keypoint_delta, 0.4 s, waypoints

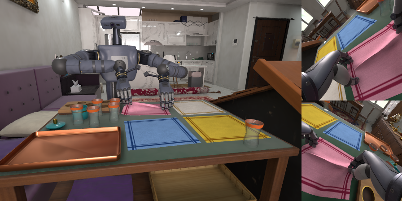R -111 242 873, 20 98 0, 13 -3 -99, 0, tips 14 45 122, 19 56 125, 3 52 124, -13 50 122, -28 52 109. L 67 271 896, -2 100 -2, -13 2 99, 55, tips 15 -12 125, 21 -81 125, 4 -82 125, -12 -83 122, -28 -84 109. Base. Camera 286, 0 26 97, 100 0 0

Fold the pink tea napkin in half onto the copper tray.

R502500500496501505497501496t505530482i500478490m501494496r500502500l500502500 L500505499t500500500i500500500m499500500r500500500l500500500
